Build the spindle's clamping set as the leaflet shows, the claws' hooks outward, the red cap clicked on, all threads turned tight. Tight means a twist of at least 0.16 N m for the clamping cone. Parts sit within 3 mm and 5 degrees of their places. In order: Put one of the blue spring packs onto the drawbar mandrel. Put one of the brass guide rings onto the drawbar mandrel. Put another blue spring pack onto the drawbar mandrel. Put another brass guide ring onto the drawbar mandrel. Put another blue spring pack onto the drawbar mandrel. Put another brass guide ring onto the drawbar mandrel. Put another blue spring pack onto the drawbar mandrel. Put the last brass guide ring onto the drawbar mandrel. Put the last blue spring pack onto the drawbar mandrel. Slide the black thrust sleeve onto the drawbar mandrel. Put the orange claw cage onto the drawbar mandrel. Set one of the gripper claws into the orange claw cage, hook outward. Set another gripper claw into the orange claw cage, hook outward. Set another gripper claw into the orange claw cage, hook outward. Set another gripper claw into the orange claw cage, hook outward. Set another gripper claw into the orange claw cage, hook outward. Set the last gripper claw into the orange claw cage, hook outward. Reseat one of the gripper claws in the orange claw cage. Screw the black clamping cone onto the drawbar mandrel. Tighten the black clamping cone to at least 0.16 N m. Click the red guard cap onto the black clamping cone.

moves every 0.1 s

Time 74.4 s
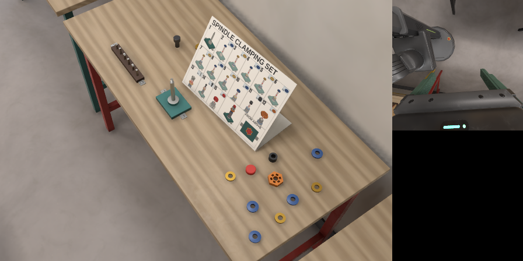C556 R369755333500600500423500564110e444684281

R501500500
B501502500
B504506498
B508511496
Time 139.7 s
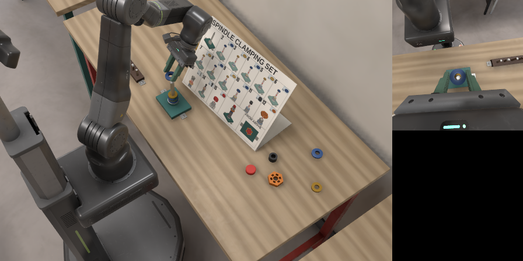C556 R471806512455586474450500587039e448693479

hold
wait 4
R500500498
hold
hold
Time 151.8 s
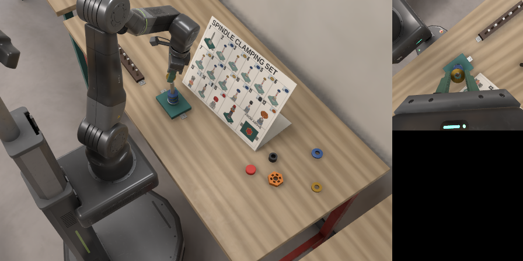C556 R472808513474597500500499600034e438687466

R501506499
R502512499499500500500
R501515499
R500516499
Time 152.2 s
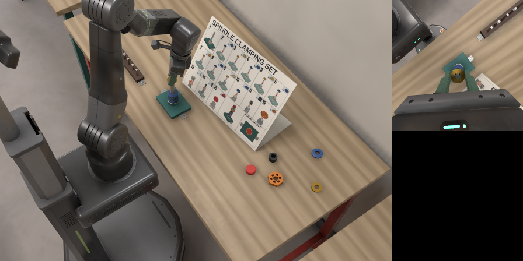C556 R472813513474597499500501600034e441688469

R499520499
R500524499
R500527500
R500527500
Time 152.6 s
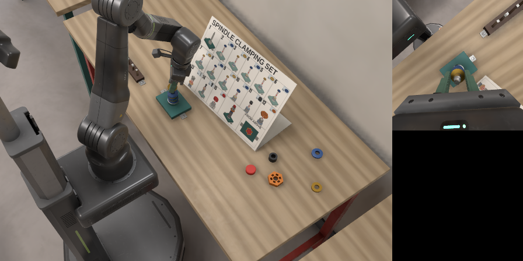C556 R472824513474597499500501600034e445692476

R499522499
R499514499500500500517
R499506499
R500501499
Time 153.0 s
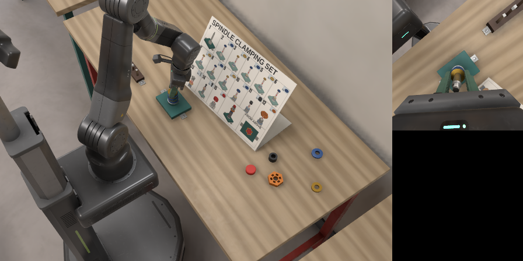C556 R472830513474597499500501600033e449694482

hold
hold
hold
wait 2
R510494495500501500500
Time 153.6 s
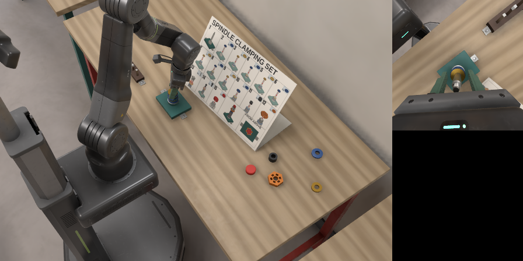C556 R473829513474597499500501600050e449694481

R521489489500502500500
R533484483501505501500
R540481478501509502500
R543481475500513504500
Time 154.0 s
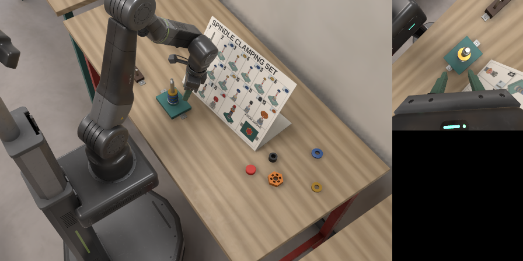C556 R488822505472596503510500599050e453693475

R543482473500516505500
R542483472501518505500
R541483471501520505500
R541483471502522505500
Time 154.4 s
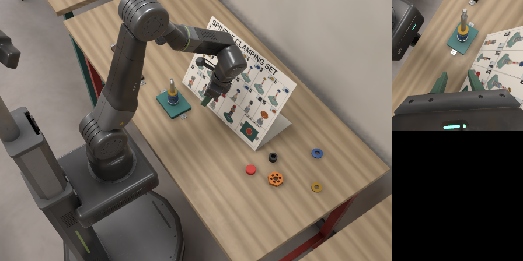C556 R506815493466593514538500593050e462694466

R541484470503523505500
R541486470503525506500
R542488471504526506508
R544490472505527505500
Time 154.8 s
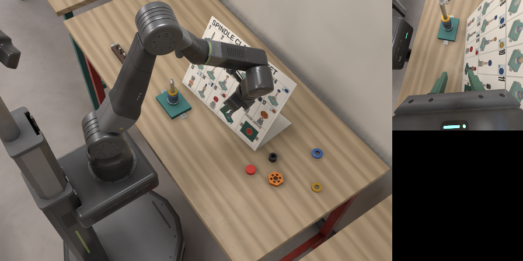C556 R525809480467589532570500572050e472696457

R545491472506528505500
R546494474506528505500
R548497476507528504500
R550500479507528502500
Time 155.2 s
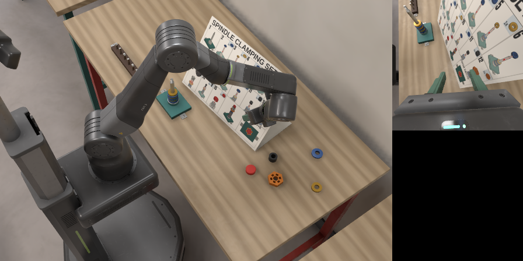C556 R546807469479582553593500537058e482701447

R552503481507528501500
R553506484507527501500
R554509486507525500500
R553513489506523500500
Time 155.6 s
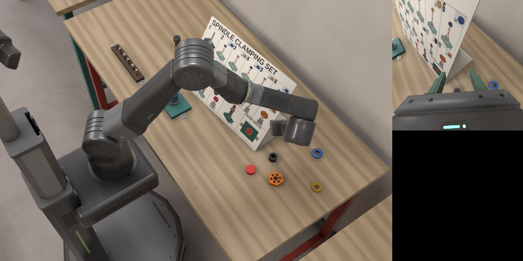C556 R570810461500576565600501499058e493709439

R552517491506522499500
R552520493505519498500
R549522494504517498500
R541523494503513498500
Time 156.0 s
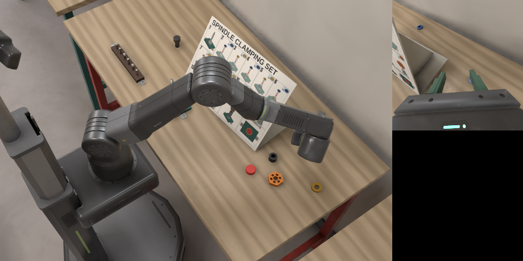C556 R592820458519571568596501472058e504721435

R531521493502509498500
R519516493501505499500
R509511494
R503505496500501499500
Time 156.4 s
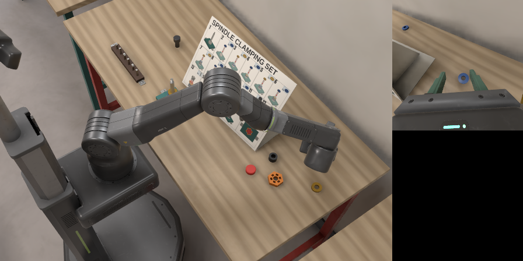C556 R599826454524570567594501466058e511729433

R500501499
hold
hold
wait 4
R498498501
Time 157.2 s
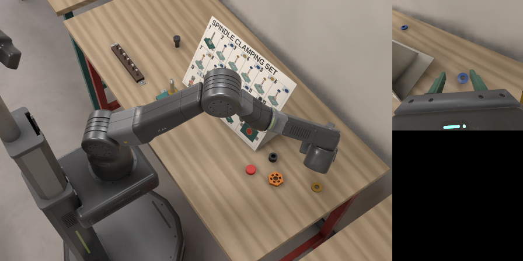C556 R600826454525570567594500466058e511729433

hold
hold
hold
R500505501497498501500
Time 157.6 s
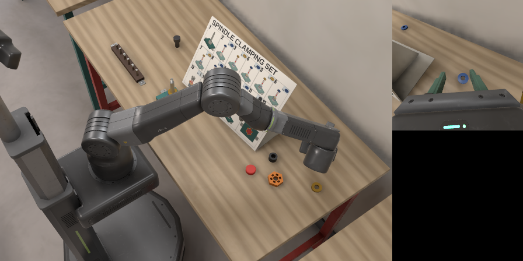C556 R599826454524570567594500466058e511729433

R502512502494495502500
R503517504492494502500
R504518504492494502500
R504519504491494502500
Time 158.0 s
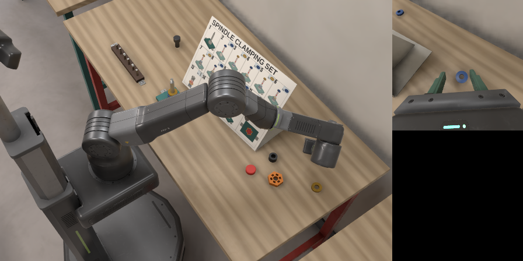C556 R601834456516578560597500474058e515735436

R504520503491494502500
R503522504492494502500
R503522503493495501500
R502518502495497500500
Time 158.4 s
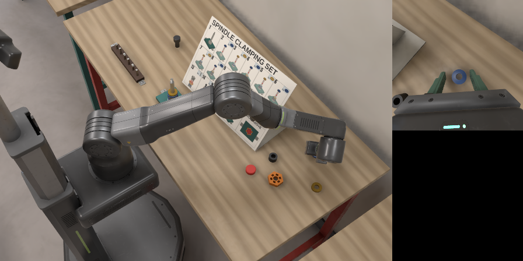C556 R603844457509585552598500482058e519743440

R500512501497498500500
R499505500
hold
hold
hold
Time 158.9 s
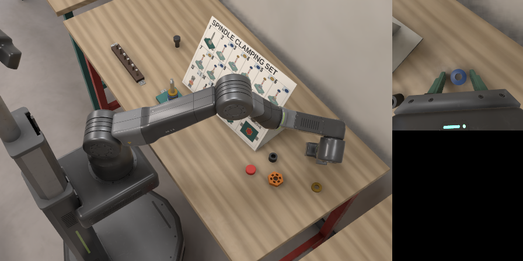C556 R604846457509586551599500483058e521745441

hold
R499499500500500500476
hold
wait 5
R499499501500500500493
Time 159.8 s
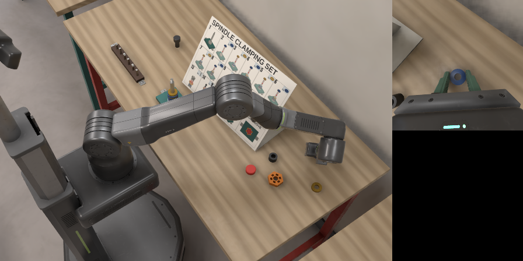C556 R604846457508586551599500483039e521745441

R499499501500500500504
hold
R498499500
hold
hold
R499499500
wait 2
R489493498
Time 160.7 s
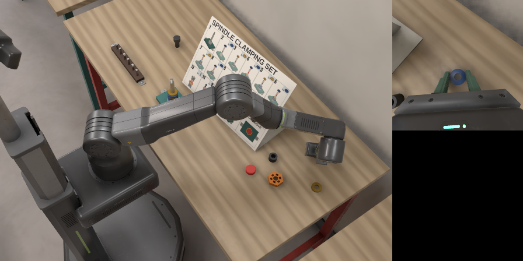C556 R604846457508586551599500483039e521745441

R477486495499499500500
R465479492499496500500
R457476492498494500500
R452475493498492500500
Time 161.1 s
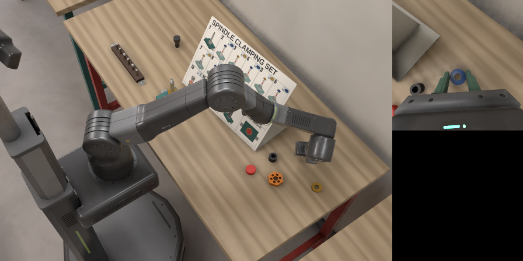C556 R590839454506586550599500488039e513732440

R449475496498490500500
R448477499499489501500
R448478503499489501500
R448479507500489501500
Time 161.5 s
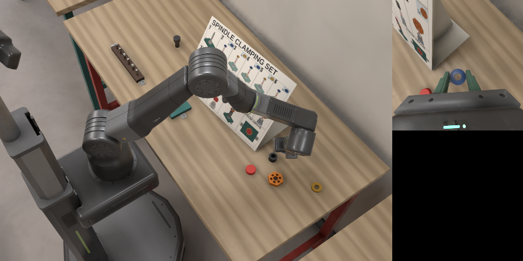C556 R569829454499587549600499503039e500716440

R448480511500489501500
R448481515501489500500
R449482517501490500500
R450483519501491501500
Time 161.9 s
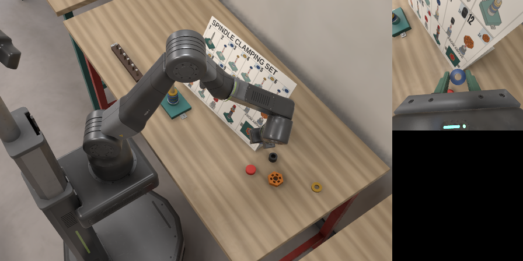C556 R547822459492587549598499518039e487704443

R451484522501491501500
R451484524501491501500
R452484526501492501500
R453485528501493501500
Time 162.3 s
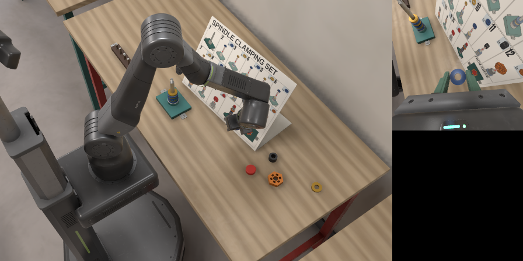C556 R526815469485586548595500530039e472695447

R454486529502493500500
R455487530502493500500
R457487531501494501500
R458487532501494501500
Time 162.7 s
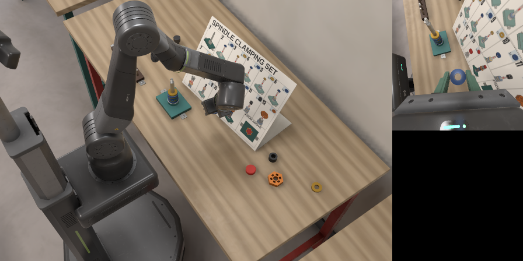C556 R507810482480586548592500539039e457689451

R458488533501494501500
R459489535500495500500
R460491536500496500500
R462493536500496500500
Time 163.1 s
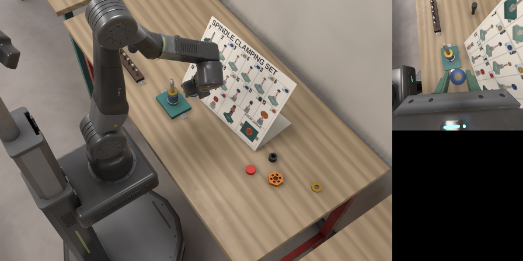C556 R490805498476586546589500546039e443686452

R463495536500496500500
R468498532500497500500
R474501525500498500500
R482503517
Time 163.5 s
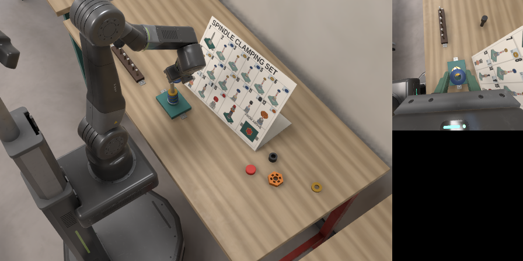C556 R476805511474586544586500550039e436685453

R488503511
R494502505
hold
hold
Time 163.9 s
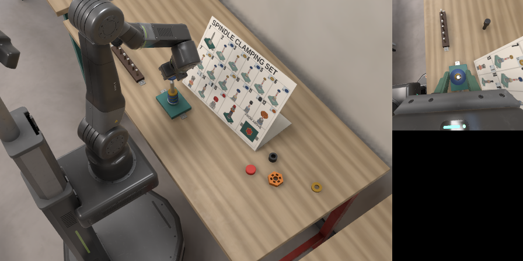C556 R472806514474586544586500550039e436685454

hold
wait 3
R500501499
R501501499
hold
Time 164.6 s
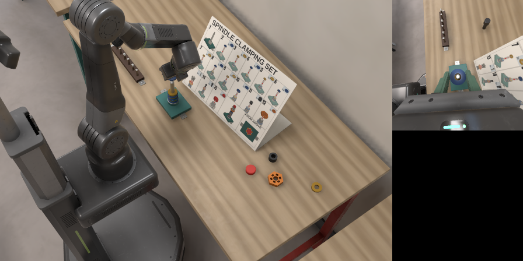C556 R473806514474586544586500550039e436685455

hold
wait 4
R498506500
R498513500
R498516500
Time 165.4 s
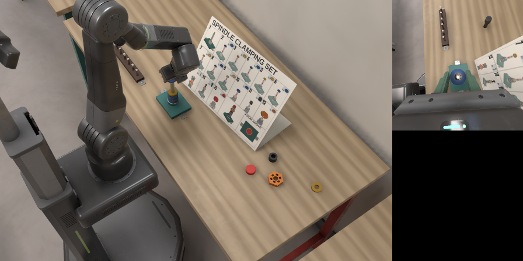C556 R472810514474586544586500550039e438685456

R499516499
R499518499
R500521499
R499526500
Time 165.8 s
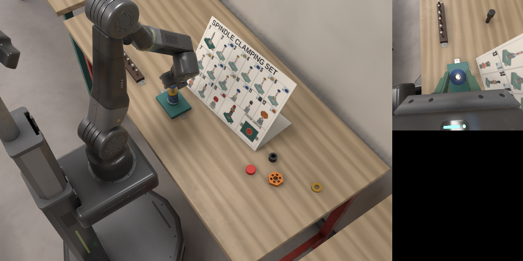C556 R472818514474586544586500550039e444687462

R499527500
R499522499
R499514499500500500516
R499507499
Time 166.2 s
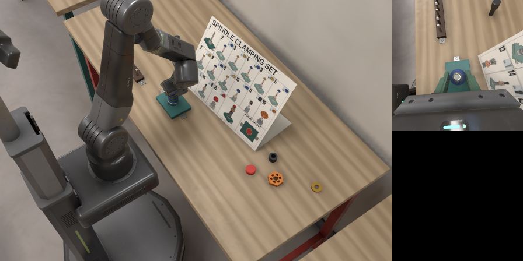C556 R472827514474586544586500550038e452691469

hold
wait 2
R500499500
hold
hold
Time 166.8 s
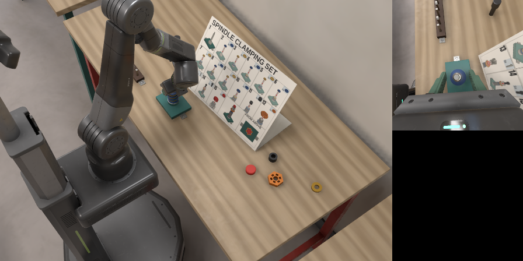C556 R472827514474586544586500550054e452691470

hold
R507496490500499500500
R516493480
R526492470499497500500
